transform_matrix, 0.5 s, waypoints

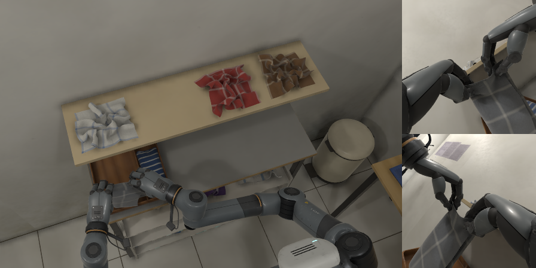R 536 299 276, 55 49 -68, 51 45 73, 0, tips 17 41 122, 24 56 124, 6 56 124, -13 51 121. L 541 380 280, 70 -24 -67, -64 20 -74, 0, tips 17 -40 122, 24 -55 124, 6 -56 124, -13 -50 121. Base. Camera 18 291 1501, 44 -19 -88, -34 -94 3
right matrix: -0.663 0.507 0.550 0.536 0.748 0.451 0.486 0.299 -0.001 0.734 -0.679 0.276; gripper: 0.000; thumb: 0.017 0.041 0.122; index: 0.024 0.056 0.124; middle: 0.006 0.056 0.124; ring: -0.013 0.051 0.121
left matrix: -0.309 -0.644 0.700 0.541 -0.951 0.198 -0.237 0.380 0.014 -0.739 -0.674 0.280; gripper: 0.000; thumb: 0.017 -0.040 0.122; index: 0.024 -0.055 0.124; middle: 0.006 -0.056 0.124; ring: -0.013 -0.050 0.121
base: 0.000 0.000 0.000

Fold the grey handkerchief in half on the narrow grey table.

right matrix: -0.660 0.532 0.530 0.513 0.751 0.472 0.461 0.322 -0.005 0.703 -0.711 0.228; thumb: 0.019 0.056 0.116; index: 0.023 0.048 0.120; middle: 0.006 0.050 0.122; ring: -0.013 0.052 0.121
left matrix: -0.307 -0.675 0.671 0.518 -0.952 0.205 -0.229 0.404 0.018 -0.709 -0.705 0.229; thumb: 0.018 -0.046 0.121; index: 0.024 -0.050 0.123; middle: 0.006 -0.055 0.124
